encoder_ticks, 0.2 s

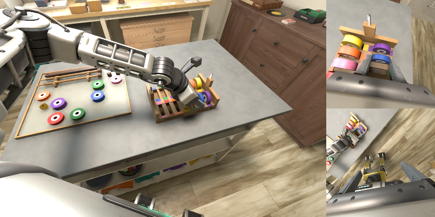R joints 163 32 -116 88 -31 110 -127, 302 -159 474, 0 0 -100, 0 -100 0, 110. L joints 88 32 -109 104 -119 32 32, 481 -9 47, 36 -56 -74, -84 -55 0, 51. Torso joints 423. Base. Head 16 52. Camera 112 21 429, 59 17 -79, 27 -96 0
3906,2408,724,3050,1697,3305,600,110,3047,2410,804,3236,692,2413,2410,51,423,0,0,2048,2230,2639

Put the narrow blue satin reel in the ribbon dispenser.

3905,2408,724,3050,1697,3305,599,110,3045,2410,804,3234,692,2410,2408,61,423,0,0,2048,2228,2637
